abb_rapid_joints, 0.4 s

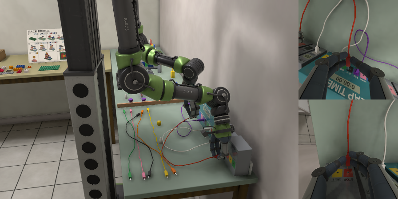R joints -11 -3 79 -38 -77 -87, 427 -213 836, -4 5 -100, -28 96 6, 5, tips 0 -13 145, 12 10 147, -12 10 147. L joints -39 -6 93 -13 -107 -27, 352 19 891, 16 -23 -96, -39 88 -28, 5, tips 0 12 145, 12 -10 147, -12 -11 146. Torso joints 816. Base. Camera 169 -1070 1508, -2 90 -44, 100 1 -2
T_ROB_R: MoveAbsJ [-11.1,-3.1,79.4,-37.9,-76.9,-86.6], vmax, fine, tool0;
T_ROB_R: g_MoveTo 5.3;
T_ROB_R: Set_thumb [0.0,-12.6,144.7];
T_ROB_R: Set_index [11.5,9.7,146.7];
T_ROB_R: Set_middle [-11.5,9.9,146.5];
T_ROB_L: MoveAbsJ [-39.1,-6.1,93.0,-13.4,-107.1,-27.4], vmax, fine, tool0;
T_ROB_L: g_MoveTo 5.3;
T_ROB_L: Set_thumb [0.0,12.0,144.5];
T_ROB_L: Set_index [11.5,-9.7,146.5];
T_ROB_L: Set_middle [-11.5,-11.2,146.4];
Set_torso [815.8];
Set_base [0.0,0.0,0.0];

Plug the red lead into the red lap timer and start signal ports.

T_ROB_R: MoveAbsJ [-11.5,-1.5,77.7,-38.4,-76.1,-87.2], vmax, fine, tool0;
T_ROB_R: g_MoveTo 0.0;
T_ROB_R: Set_thumb [0.0,-5.0,141.6];
T_ROB_R: Set_index [11.5,2.8,143.8];
T_ROB_R: Set_middle [-11.5,2.9,143.6];
T_ROB_L: g_MoveTo 0.0;
T_ROB_L: Set_thumb [0.0,4.8,141.6];
T_ROB_L: Set_index [11.5,-2.6,143.8];
T_ROB_L: Set_middle [-11.5,-5.0,144.2];
